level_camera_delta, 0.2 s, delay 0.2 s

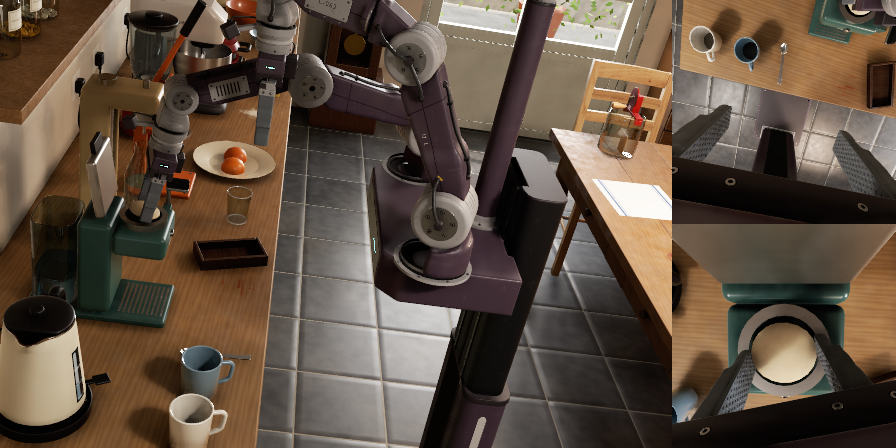R -259 891 1519, -21 98 -5, -24 0 97, 65. L -34 614 1397, 0 100 0, -1 0 100, 110. Camera 1148, 8 49 87, 99 -16 0

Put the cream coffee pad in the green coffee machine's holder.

R500503500500500500515 L500500500
